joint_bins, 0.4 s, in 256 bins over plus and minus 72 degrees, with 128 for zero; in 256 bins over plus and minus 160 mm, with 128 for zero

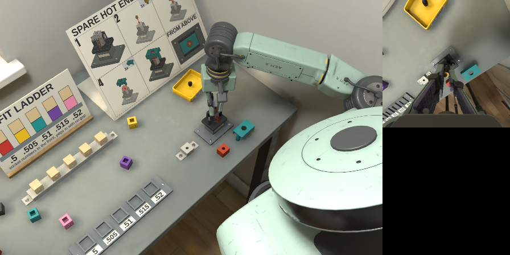R joints 80 108 -72 117 -66 97 -111, 607 -118 912, 0 1 -100, -48 -88 -1, 10. Torso joints 562. Base. Camera 8 360 1919, 47 -31 -82, -55 -83 0

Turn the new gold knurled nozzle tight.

129 133 126 128 130 123 218 0 128 128 128 128
